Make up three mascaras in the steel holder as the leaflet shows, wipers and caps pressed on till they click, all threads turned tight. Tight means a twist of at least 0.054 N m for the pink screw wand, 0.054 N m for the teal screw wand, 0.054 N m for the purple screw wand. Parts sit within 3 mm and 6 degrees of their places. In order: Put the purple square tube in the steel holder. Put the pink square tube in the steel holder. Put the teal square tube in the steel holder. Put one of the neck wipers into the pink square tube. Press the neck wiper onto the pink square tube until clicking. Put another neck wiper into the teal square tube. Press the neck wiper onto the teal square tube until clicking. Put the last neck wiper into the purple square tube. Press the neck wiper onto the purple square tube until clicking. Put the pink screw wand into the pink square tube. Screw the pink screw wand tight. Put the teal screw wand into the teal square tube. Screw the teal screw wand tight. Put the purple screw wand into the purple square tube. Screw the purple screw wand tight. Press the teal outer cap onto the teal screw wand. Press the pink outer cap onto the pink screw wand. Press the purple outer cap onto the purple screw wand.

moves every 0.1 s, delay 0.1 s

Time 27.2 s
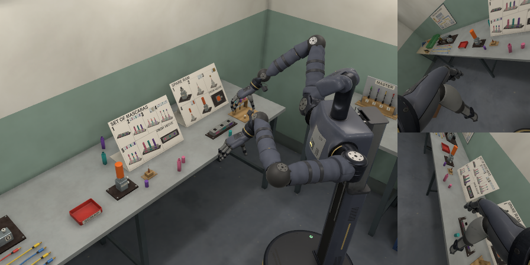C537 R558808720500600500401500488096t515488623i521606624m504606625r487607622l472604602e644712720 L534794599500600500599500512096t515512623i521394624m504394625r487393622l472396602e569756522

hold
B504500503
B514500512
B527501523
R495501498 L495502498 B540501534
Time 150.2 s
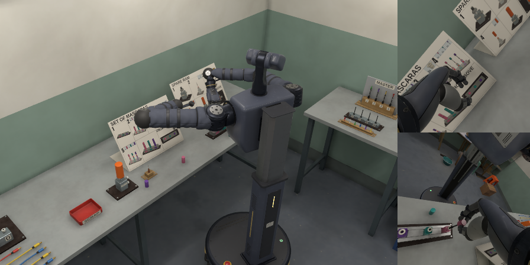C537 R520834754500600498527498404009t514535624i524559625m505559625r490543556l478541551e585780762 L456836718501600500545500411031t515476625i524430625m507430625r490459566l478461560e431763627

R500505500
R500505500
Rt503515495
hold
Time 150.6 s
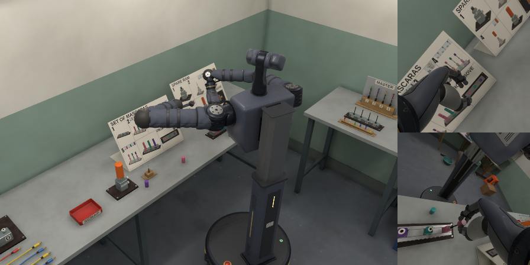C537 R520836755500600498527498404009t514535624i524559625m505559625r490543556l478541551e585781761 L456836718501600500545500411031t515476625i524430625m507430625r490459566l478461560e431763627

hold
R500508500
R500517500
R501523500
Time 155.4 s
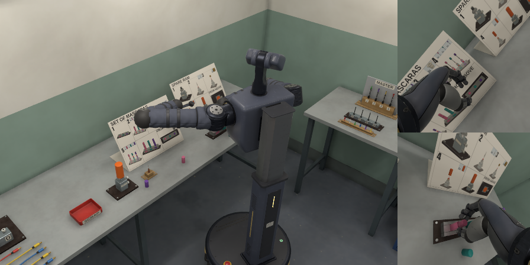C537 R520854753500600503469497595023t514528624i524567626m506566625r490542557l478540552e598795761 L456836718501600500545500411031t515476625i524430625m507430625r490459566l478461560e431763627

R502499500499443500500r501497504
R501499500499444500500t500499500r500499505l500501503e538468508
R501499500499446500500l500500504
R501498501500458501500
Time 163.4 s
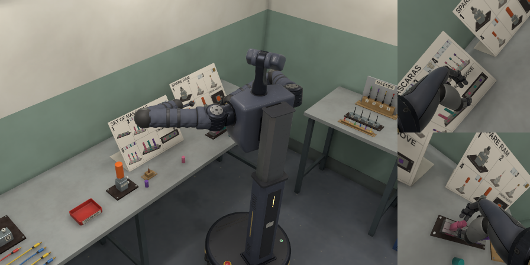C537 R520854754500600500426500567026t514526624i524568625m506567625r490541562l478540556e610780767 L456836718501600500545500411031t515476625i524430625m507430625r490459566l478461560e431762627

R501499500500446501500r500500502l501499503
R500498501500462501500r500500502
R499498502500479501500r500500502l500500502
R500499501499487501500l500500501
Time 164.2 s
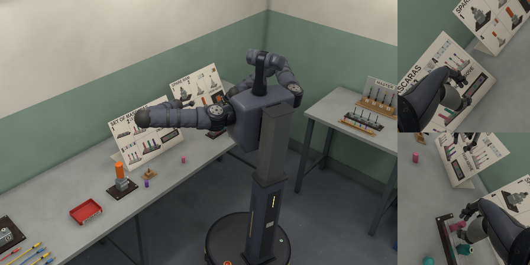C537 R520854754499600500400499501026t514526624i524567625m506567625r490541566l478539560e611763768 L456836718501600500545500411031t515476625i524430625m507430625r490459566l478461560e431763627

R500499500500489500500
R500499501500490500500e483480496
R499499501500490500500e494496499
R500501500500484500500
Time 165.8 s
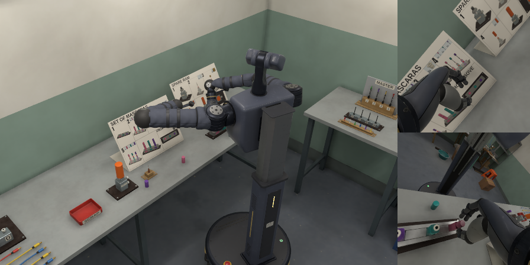C537 R520853754499600498525498403026t514526624i524567625m506567625r490541566l479539560e585784761 L456836717501600500545500411031t515476625i524430625m507430625r490459566l478461560e431762627

hold
hold
hold
Rt501501500i500499500m500498500
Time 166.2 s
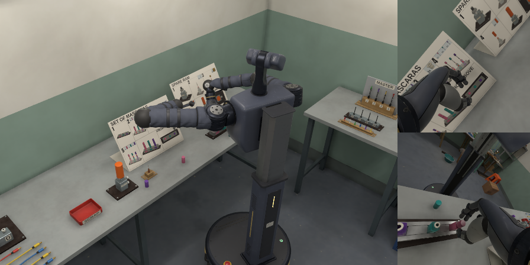C537 R520853754500600499528499404026t514526624i524567625m506567625r490541566l479539560e582783760 L457836718501600500545500411031t515476625i524430625m507430625r490459566l478461560e431762627

R500500500501500500500t501503500i500496500m500496500
hold
Rt500503500i500496500m500496500
Rt500502500i500496500m500496500
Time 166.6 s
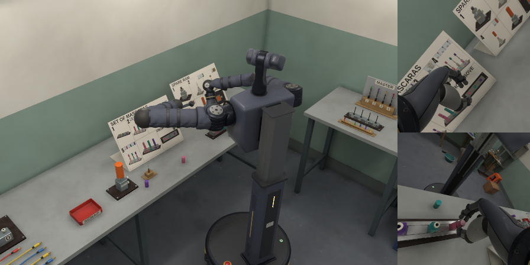C537 R520853754500600499528500404019t515529624i524563625m506563625r490541566l479539560e582783760 L456836718501600500545500411031t515476625i524430625m507430625r490459566l478461560e431762627

Rt500502500i500496500m500496500
Rt500503500i500496500m500496500
Ri500496500m500496500
Rt500503500i500496500m500496500
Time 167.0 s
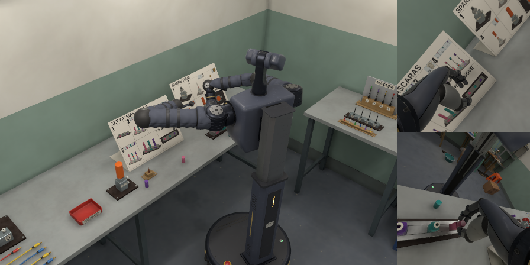C537 R520853754500600500528500404013t515531624i524559625m506558625r490541566l479539560e582783760 L456836718501600500545500411031t515476625i524430625m507430625r490459566l478461560e431762627

Rt500504499i499498499m500498499
Rt501513496i499495498m500496497r500500498l501501498
R500501500t502520493i498492497m500493496r500500497
Ri499492497l501500497
Rt502519493i498490496m500491496r500500497l501500497
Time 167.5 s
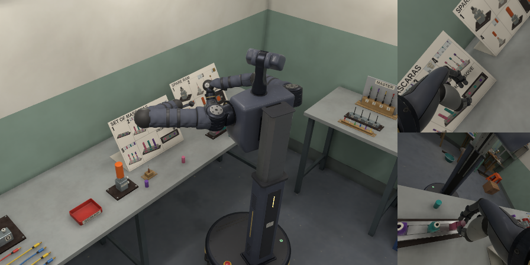C537 R520853754500600500527500404009t516534623i524558625m506558624r490541564l479540558e582783760 L456836718501600500545500411031t515476625i524430625m507430625r490459566l478461560e431762627

Rt502518494r500500497
R500501500l500500498
R500502500500501500500m499491496r500500497l500500498
R501502500500518500500
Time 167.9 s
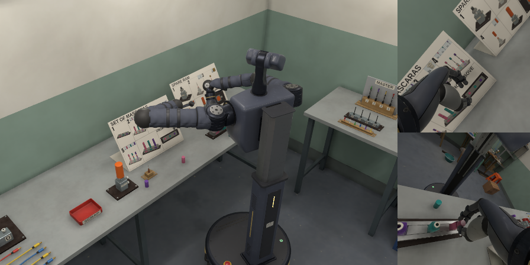C537 R520853754500600499528500404009t516534623i524558625m507558624r490541561l479539555e582783760 L456836718501600500545500411031t515476625i524430625m507430625r490459566l478461560e431762627

R501502500500541500500r500501497l500501498
R502502501500554501500e554502515
R502502500500557501500
R501502500500557501500r500501498l500501499e554493509
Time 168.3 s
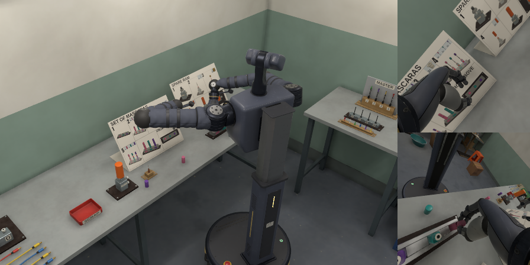C537 R520854754500600500470500405009t515534623i524558625m506557624r490541558l479540553e601784765 L456836718501600500545500411031t515476625i524430625m507430625r490459566l478461560e431762627

R500501499500557501500e545483507
R500501499499546501500e530476505
R501501499499533502500
R501501500500525501500
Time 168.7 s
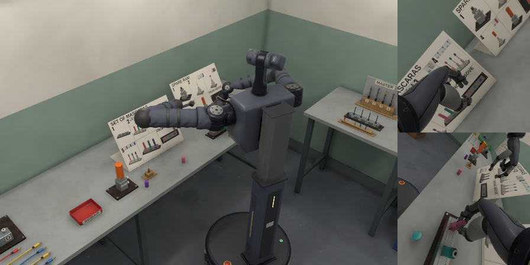C537 R520854754499600501417500444009t515534623i524557625m506557624r490542556l478541552e613778767 L456836717501600500545500411031t515476625i524430625m507430625r490459566l478461560e431762627

R500501500500523501500
R500501499500523501500e491469501 Le500500500
R500501499500521500500
R500501499499520500500
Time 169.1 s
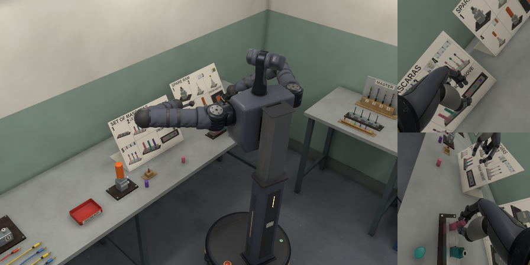C537 R520854754498600501403499476009t515534623i524557625m506557624r490542556l478541552e613767768 L457836718501600500545500411031t515476625i524430625m507430625r490459566l478461560e431762627

R500501498499519500500
R501501499500519500500e511521500 Le500501500
R500501500500520500500
R500502500500522500500
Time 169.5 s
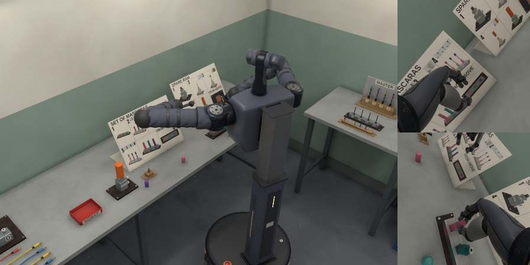C537 R521854754499600501400498507009t515534623i524557625m506557624r490542556l478541552e616771768 L457836718501600500545500411031t515476625i524430625m507430625r490459566l478461560e431763627

R500502499500533500500e502531497
R500502500500547500500
R499501500500556500500e475536494
R499501500500558500500
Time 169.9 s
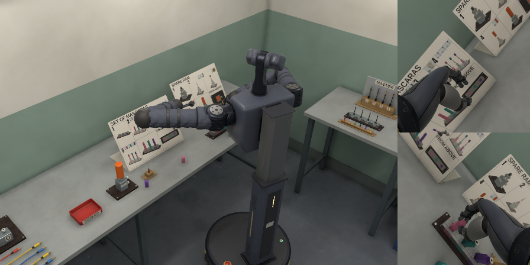C537 R520854754499600502413498549009t513534623i523557625m506558625r490542556l478541552e615781767 L456836717501600500545500411031t515476625i524430625m507430625r490459566l478461560e431763627

R499501500500558500500e455528489
R500501500500558500500t508518494i499493498r500501499l500501499
R500501500499558499500e453525482
R501500500499555499500t512519493m499489495e456519481
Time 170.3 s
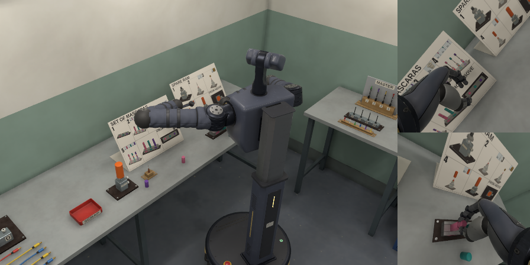C537 R520854754498600502478498598008t509534623i523555624m506559625r490542556l478541551e599793762 L456836717501600500545500411031t515476625i524430625m507430625r490459566l478461560e431763627

R500500499500536498500
R501500499500515498500i498496498m499487494
Rt506518494i498496499m500484493
Rt499513496m500483493
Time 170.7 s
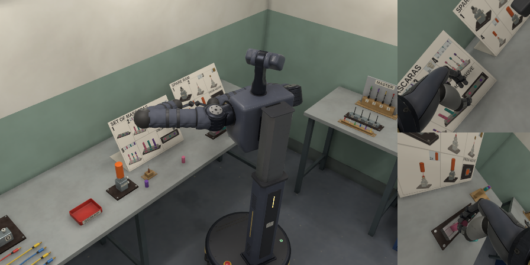C537 R519854754500600502530498595002t520539622i523551623m505560625r490543555l478542551e587799757 L456836718501600500545500411031t515476625i524430625m507430625r490459566l478461560e431763627

Rt495510497i499496499m500489496
R500499499500500500500i499493498m499489496
Rt494509496i499492497
Rm499489495
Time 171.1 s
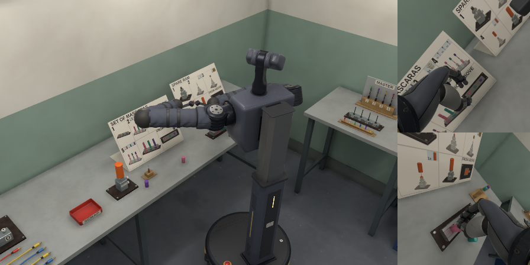C537 R520854755500600502531498595000t524546620i522553625m507556625r490543555l478542551e587799757 L456836718501600500545500411031t515476625i524430625m507430625r490459566l478461560e431763627

Rt494509496i499490496
hold
R501500496t494505498i499493497m499494497r500500501l501499501
R502500495t493493502i500503499m500504499r500497503l501497503e499495502
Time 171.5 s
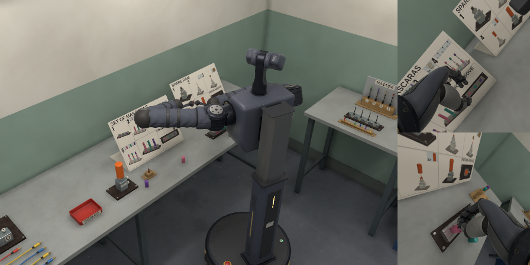C537 R520854755500600503531498595000t523546620i524554625m506553624r490543555l478542551e587799757 L456836718501600500545500411031t515476625i524430625m507430625r490459566l478461560e431763627

R502500495498499499500t492481504i500512501m500513501r500498506l501498507
Rt491477504i501514500m500515501r500498509l501498507
Rt490474504i500511500
Rt490480502m500505500
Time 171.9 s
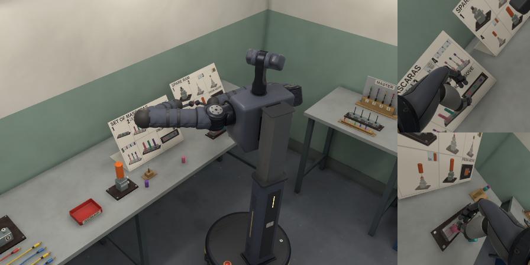C537 R520854754500600501531499595021t518531624i525567626m506567625r490540563l479539558e586797757 L456836718501600500545500411031t515476625i524430625m507430625r490459566l478461560e431763627

Rt498496501i499501500l500500501
Rt501503500l500500501
Rt502506500
R500499500e499493502
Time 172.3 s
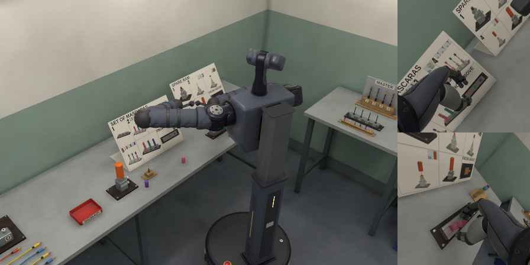C537 R520854754500600501531499595033t513521625i524569625m506569625r490540565l479539559e587797757 L456836718501600500545500411031t515476625i524430625m507430625r490459566l478461560e431763627

R502488501500498500500e499480507
R505474503500495500500e503465513
R520471510500487500500e524456520
R539477520499479500500e553460522
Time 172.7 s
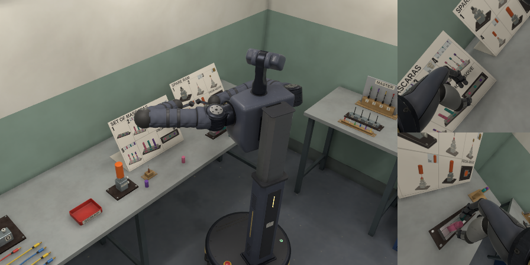C537 R521849754500600501527499596030t515525625i524569625m506569625r490540566l479539559e587789760 L456836718501600500545500411031t515476625i524430625m507430625r490459566l478461560e431763627

R553486529499474500500e578469518
R558492534499471500500e593479508
R552495541499470500500e592485496
R543497549499471500500e583485487
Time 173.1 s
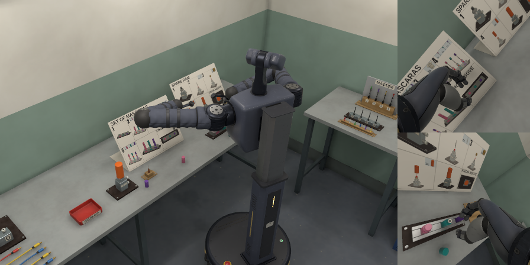C537 R540842766500600501492499600030t515525625i524569625m506569625r490540566l479539559e616776768 L456836718501600500545500411031t515476625i524430625m507430625r490459566l478461560e431763627

R532498557499471499500
R522498562499471500500
R515500562499472500500
R512504560500474501500
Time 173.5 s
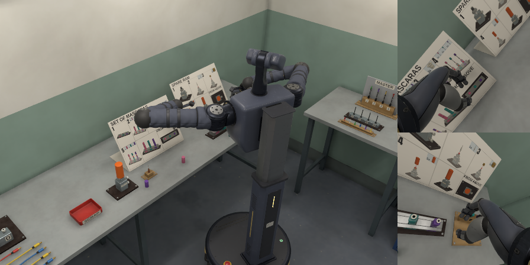C537 R555841792501600499446502584030t515525625i524569625m506569625r490540566l479539559e646769762 L456836717501600500545500411031t515476625i524430625m507430625r490459566l478461560e431762627

R508509548501480501500
R505514533501488501500e493501503
R502513516500494501500
R500506506
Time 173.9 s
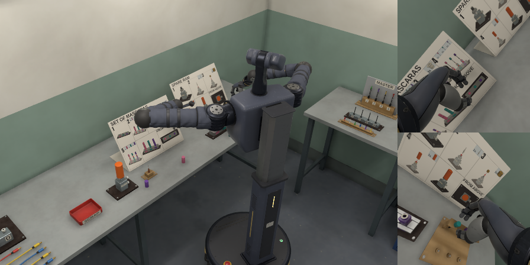C537 R558845808501600499427501569030t515525625i524569625m506569625r490540566l479539559e645769762 L456836718501600500545500411031t515476625i524430625m507430625r490459566l478461560e431762627

hold
R500500500
hold
R499503500
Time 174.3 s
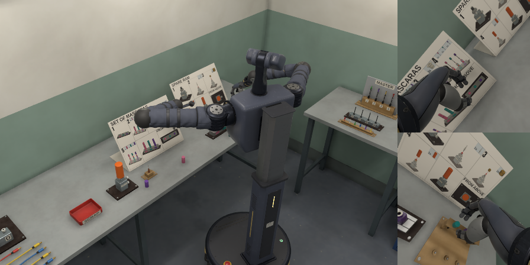C537 R558846810500600499426501567030t515525625i524569625m506569625r490540566l479539559e644769762 L456836718501600500545500411031t515476625i524430625m507430625r490459566l478461560e431762627

R497507500501500499500
R498513501
R499519500
R500517500
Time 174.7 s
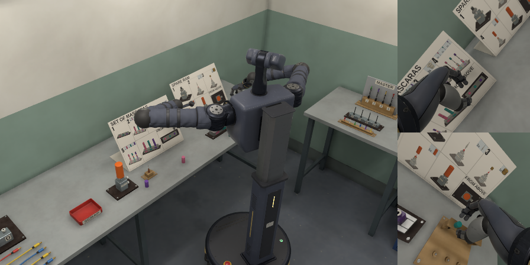C537 R558850810501600500426501567030t515525625i524569625m506569625r490540566l479539559e643771763 L456836717501600500545500411031t515476625i524430625m507430625r490459566l478461560e431762627

R500510500
hold
hold
Rt500502500i500498500m500499500
Rt500511500i500490500m500490500
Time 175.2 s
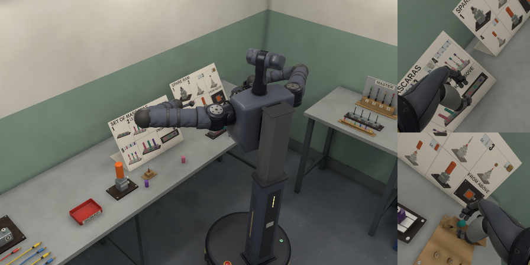C537 R557854810501600500426501567030t515525625i524569625m506569625r490540566l479539559e642773763 L456836718501600500545500411031t515476625i524430625m507430625r490459566l478461560e431762627

Rt500512500i500488500m500488500
Rt501503499i500498499m500499499
Rt501508498i499496499m500497499r500500499l500500499
Rt502515495i499494498m500495498r500500497l500500497
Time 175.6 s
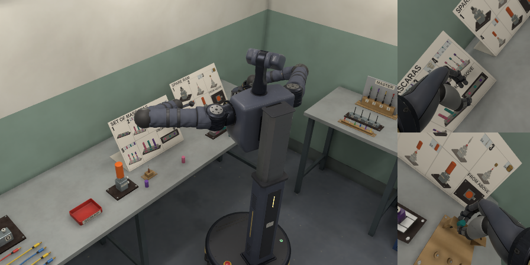C537 R557854810501600500426501567014t515532625i524561625m506562625r490540566l479539559e642773763 L456836718501600500545500411031t515476625i524430625m507430625r490459566l478461560e431762627

Ri499492498m500492498l501500497
R500489500t501511497m500494498r500500497
R500474500t501511496r500500497l501501497
R500460500i498493498e508480498
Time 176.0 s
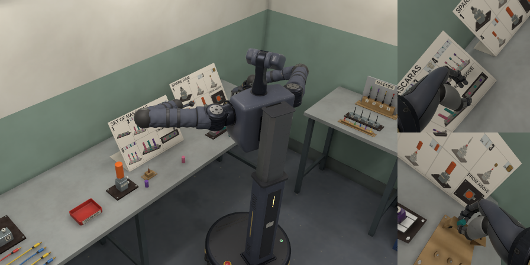C537 R557852810501600500426501567010t515536624i524560625m507560625r490540563l479539557e642773763 L456836718501600500545500411031t515476625i524430625m507430625r490459566l478461560e431762627

R500452499500499500500t501512496r500500497e508478496
R498455496500490500500r500500497l500500498e509482496
R495466491499478500500t501513496i499492497m499494497l500500498e506490497
R492479486499469500500t501515495i499491497m499493497r499501498e502498499
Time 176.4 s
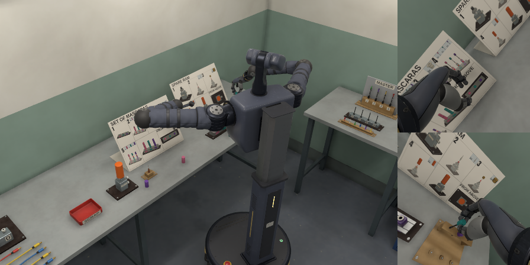C537 R557833809501600501420500560010t515536624i523560626m507560625r491540559l479540553e647764761 L456836717501600500545500411031t515476625i524430625m507430625r490459566l478461560e431762627

R489488482499464500500t501516494i499490496m499492496l500501499e497505501
R487493479500462500500m500493497r500501499l500501499e491509504
R486495478500462501500i498491497r500501499e487510506
R486497477500462501500t502516494r500501499l500501499
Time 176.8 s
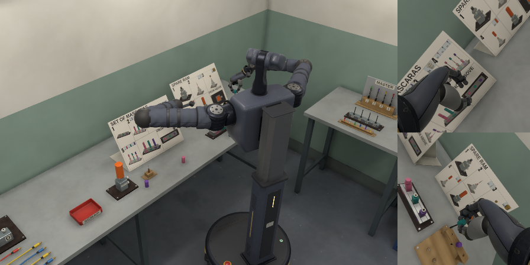C537 R553828802501600500402501519008t515536624i524559625m506559624r490541557l479541552e645766762 L456836718501600500545500411031t515476625i524430625m507430625r490459566l478461560e431762627

R486498477500462500500
R486499477499462500500
R486499478499462500500i498490497r500501499e468506509
R486500478500462500500e466504508
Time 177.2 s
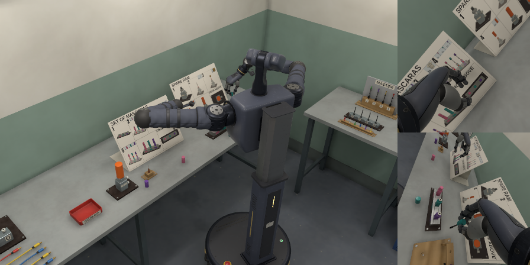C537 R547827791500600500409500458008t515536623i524560625m506560624r490542557l478542551e633771766 L456836718501600500545500411031t515476625i524430625m507430625r490459566l478461560e431763627

R486500477500462500500e464501507
R486501477500462500500
R486500478500463500500
R486501477500463500500
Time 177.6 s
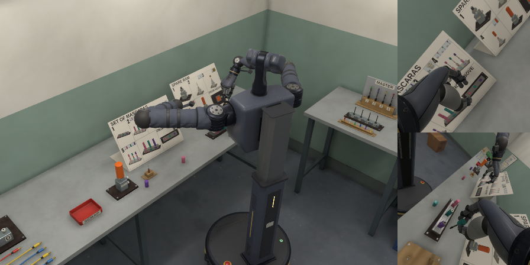C537 R541827783500600500440500420008t515536624i524560625m506560624r490542556l478542551e621771768 L456836717501600500545500411031t515476625i524430625m507430625r490459566l478461560e431763627

R487503477500463500500
R487504478500462500500e459499498
R486505478500463500500e460497496
R487508480501469500500
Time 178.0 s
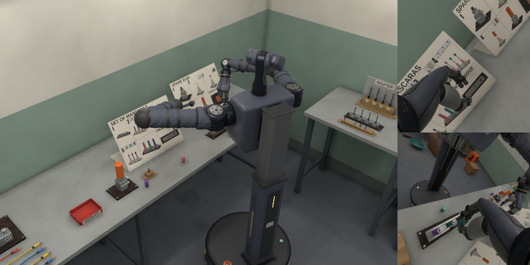C537 R536828773499600500492500400008t515536624i524560625m506560624r490542556l478542551e605773767 L456836718501600500545500411031t515476625i524430625m507430625r490459566l478461560e431763627

R490512482501478499500
R494510489500487499500
R498505496
hold
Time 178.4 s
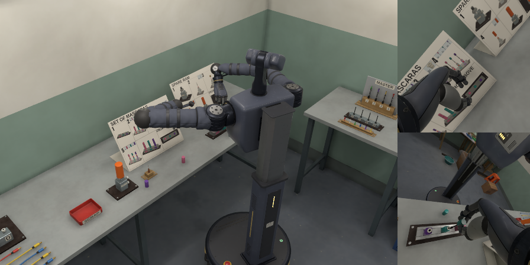C537 R531832766500600500527500404008t515536624i524560625m506560624r490542556l478542551e594774765 L456836717501600500545500411031t515476625i524430625m507430625r490459566l478461560e431763627

hold
Rt503515495i497489496r499501500
R500501501498500499500
R500503503495500498500
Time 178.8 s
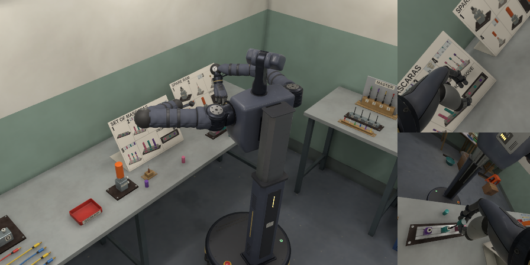C537 R531832766500600500527500404009t515536624i524560625m506560624r490543556l478542551e593774765 L456836718501600500545500411031t515476625i524430625m507430625r490459566l478461560e431763627

R500504502
R500505501498500499500
R500505500
R500504500
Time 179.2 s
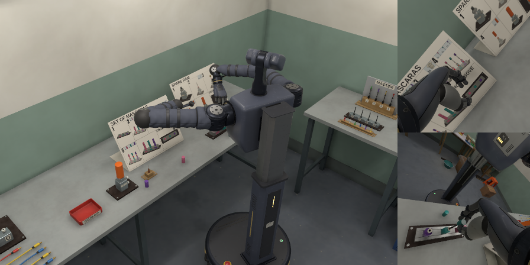C537 R531834766502600495527494404009t516536624i523560625m506559624r489543556l478542551e591776764 L456836718501600500545500411031t515476625i524430625m507430625r490459566l478461560e431763627

R500504500
R500505500
R500505500
hold
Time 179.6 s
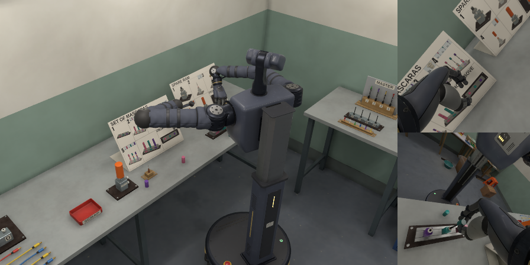C537 R531836766502600495527494404009t516536624i523560625m506559624r489543556l478542551e591777764 L456836718501600500545500411031t515476625i524430625m507430625r490459566l478461560e431763627

hold
hold
R501508500
R501516500
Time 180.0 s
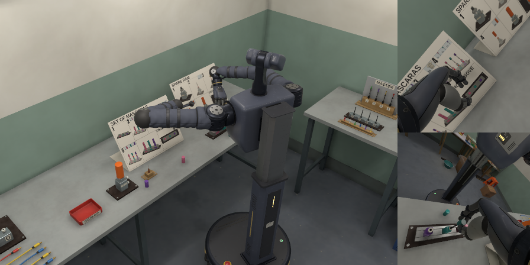C537 R531836766502600495527494404009t516536624i523560625m506559624r489543556l478542551e591777764 L456836718501600500545500411031t515476625i524430625m507430625r490459566l478461560e431763627

R500522500
R500523501t501516495e496509497
R500525500e497509496
R500523500e496511496
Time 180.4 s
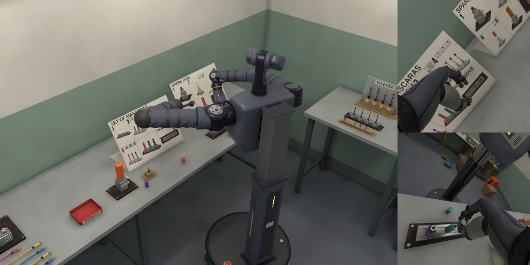C537 R532845766502600495527494404009t516536624i523560625m506559624r489543556l478542551e590781763 L456836718501600500545500411031t515476625i524430625m507430625r490459566l478461560e431763627

R500517499e497508497
R500511500
R500506500
R500504500500504500500
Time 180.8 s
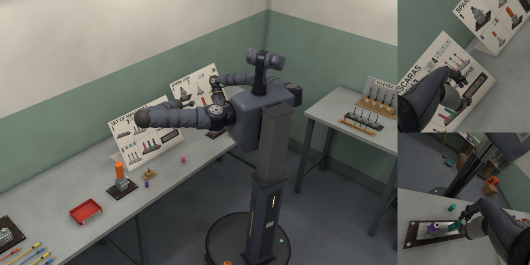C537 R531853766502600495527494404009t515536624i523560625m506559624r489543556l478542551e588785762 L456836718501600500545500411031t515476625i524430625m507430625r490459566l478461560e431763627

R501502500501523501500
R503502500501544501500e549504511
R504502501500555501500
R504502501499557501500e563502506
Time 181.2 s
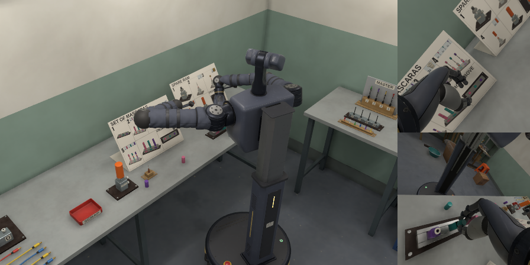C537 R532853766500600496485496401009t515536624i523560625m506559624r489543556l478542551e604786765 L456836717501600500545500411031t515476625i524430625m507430625r490459566l478461560e431762627

R503502499499557501500e564499501
R502502499499556501500
R501502498499549501500e543485498
R501502499500541501500e524468502
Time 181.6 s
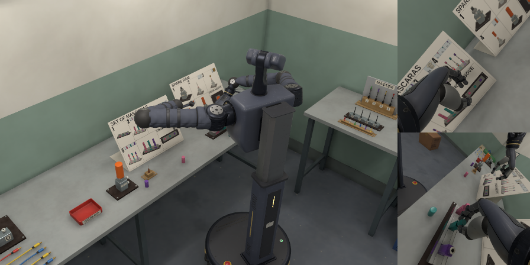C537 R532853766497600497424495435009t514536624i523560625m506560624r489543556l478542551e623785765 L456836717501600500545500411031t515476625i524430625m507430625r490459566l478461560e431763627

R501502499500537501500e507455505
R501502499499530501500
R501502499499521500500
R501502499500517500500e492476502
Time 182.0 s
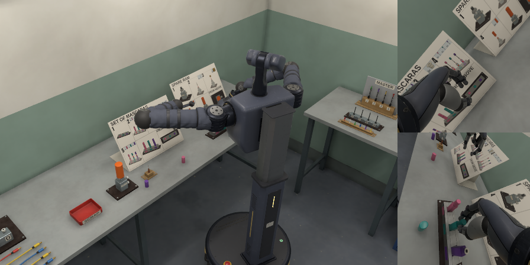C537 R532853766494600499402494483009t514536624i523560625m506559624r489543556l478542551e628770767 L456836717501600500545500411031t515476625i524430625m507430625r490459566l478461560e431763626

R501502499500516500500 Le500497502
R501502498499515500500e502501500
R501502498500515500500
R501502499500516500500
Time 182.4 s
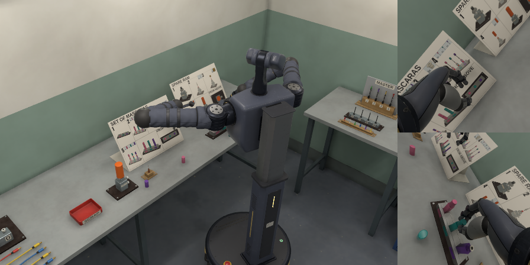C537 R533853765494600500400494506009t514536624i523559625m506560624r489543556l478542551e627765767 L456836717501600500545500411031t515476625i524430625m507430625r490459566l478461560e431762627

R501502499500522500500
R501502499500534499500e507537495
R500502499500543500500
R499502499500550500500e480535498
